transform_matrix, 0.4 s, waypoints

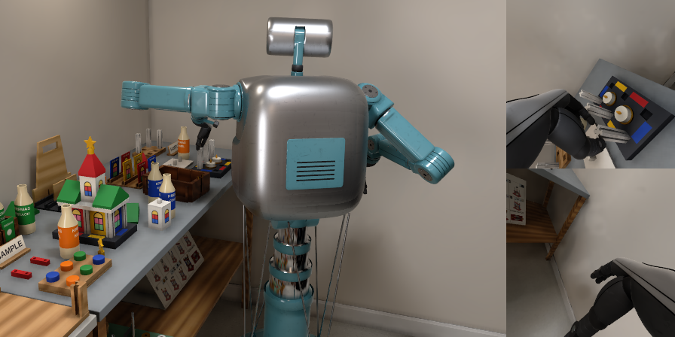R 249 -350 0, -9 0 -100, 100 0 -9, 96, tips 15 -12 123, 21 106 124, 4 106 125. L 497 235 118, 14 21 -97, -87 50 -2, 17, tips 15 -25 124, 15 -69 126, 7 -43 73. Base. Camera -1433 532 664, 92 -25 -31, -25 -97 4
right matrix: 0.000 0.996 -0.092 0.249 1.000 0.000 0.002 -0.350 0.001 -0.092 -0.996 0.000; gripper: 0.096; thumb: 0.015 -0.012 0.123; index: 0.021 0.106 0.124; middle: 0.004 0.106 0.125
left matrix: -0.479 -0.867 0.138 0.497 -0.842 0.498 0.208 0.235 -0.249 -0.016 -0.968 0.118; gripper: 0.017; thumb: 0.015 -0.025 0.124; index: 0.015 -0.069 0.126; middle: 0.007 -0.043 0.073
base: 0.000 0.000 0.000

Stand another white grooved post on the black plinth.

right matrix: 0.000 0.996 -0.092 0.249 1.000 0.000 0.001 -0.350 0.001 -0.092 -0.996 0.000
left matrix: -0.479 -0.867 0.139 0.496 -0.842 0.498 0.207 0.235 -0.249 -0.018 -0.968 0.194; thumb: 0.015 -0.024 0.124; index: 0.015 -0.069 0.125; middle: 0.006 -0.044 0.073
